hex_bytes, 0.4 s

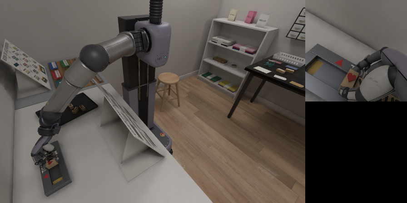R -386 572 295, 38 87 -30, -78 13 -61, 19, tips 12 17 104, 12 60 105, 6 37 53, -9 36 47. Base. Camera 1416, 3 63 78, 100 -4 0

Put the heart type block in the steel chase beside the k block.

7AE7ED8426DB802760F16800800800800800800800800800800800800800800800
